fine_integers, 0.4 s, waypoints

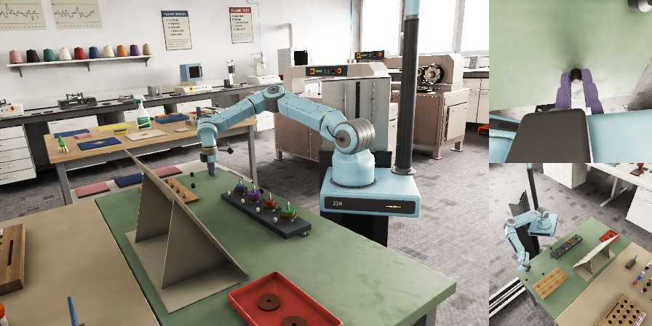R 31 -589 17, -1 0 -100, -64 -77 0, 16. Base. Camera 1317 25 481, -90 -32 -29, -31 95 -8
3124,-58893,1697,-29540,10657,109,1562,0,0,0

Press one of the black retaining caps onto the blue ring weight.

13298,-49389,8001,-29553,10671,102,0,-10,-12,0
